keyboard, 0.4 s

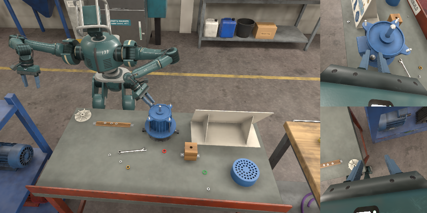R -767 751 970, -9 96 -26, -99 -6 9, 62. L -67 877 941, 63 71 -30, -45 2 -89, 23. Base. Camera 1839, -1 69 72, 100 1 0

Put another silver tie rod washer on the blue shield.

L> a21 r29 q1 j3
